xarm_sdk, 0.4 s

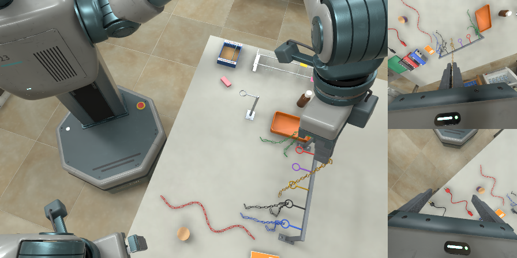R 640 63 177, 0 0 -100, 0 100 0, 128. L 617 513 339, 31 15 -94, -52 85 -3, 5. Camera 678 240 797, -38 13 -92, 35 94 -1
right.set_servo_cartesian([640.0, 63.5, 177.1, -179.9, -0.1, 179.9])
right.set_gripper_position(850)
left.set_servo_cartesian([617.5, 512.8, 338.9, -178.2, 19.8, -148.1])
left.set_gripper_position(33)

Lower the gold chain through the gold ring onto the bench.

right.set_servo_cartesian([639.8, 63.2, 177.4, -179.9, -0.1, 179.9])
left.set_servo_cartesian([588.8, 477.8, 309.7, -178.4, 17.9, -148.2])
left.set_gripper_position(0)
